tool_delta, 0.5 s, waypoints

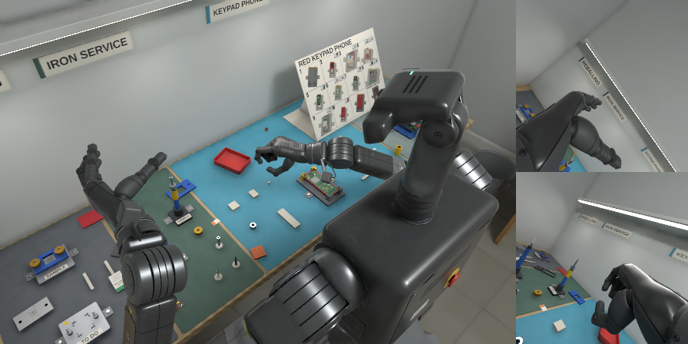R 17 770 783, -68 73 6, -71 -68 18, 10, tips 17 28 106, 18 64 107, 6 43 73, -10 41 66, -22 39 59. L -218 443 476, 12 -7 99, 99 0 -12, 96, tips 15 12 123, 21 -106 124, 4 -106 125, -13 -107 122, -28 -104 102. Base. Camera 1743, 1 71 70, 100 -1 0

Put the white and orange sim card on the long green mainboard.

R552518606546512567499t500502499i500501500m500500501r500499500l500500501 L500499499 B500500500
